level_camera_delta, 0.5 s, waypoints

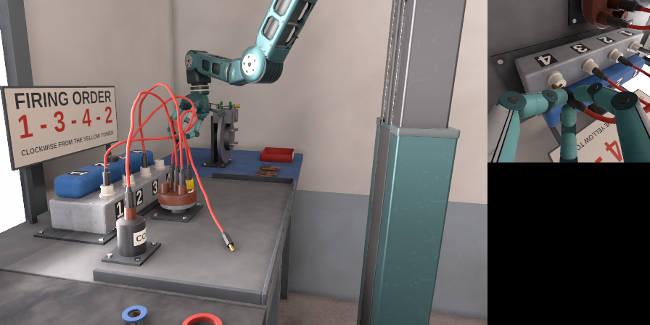R -196 157 1036, -41 78 -47, -58 -62 -53, 12, tips 0 -11 148, 14 8 151, -14 8 151. Base. Camera 1130, 0 22 98, 100 -2 0

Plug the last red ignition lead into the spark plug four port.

R454515487477508514488t500500501i490494495m510494495 B500500500
